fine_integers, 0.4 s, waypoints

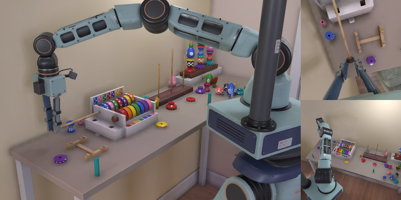R 424 554 81, 0 1 -100, -92 -38 0, 23. Base. Camera -671 772 591, 82 -44 -36, -47 -88 1
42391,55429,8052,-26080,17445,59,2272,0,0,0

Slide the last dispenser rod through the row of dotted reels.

47830,42144,8019,-26080,17467,53,1298,-5,25,0
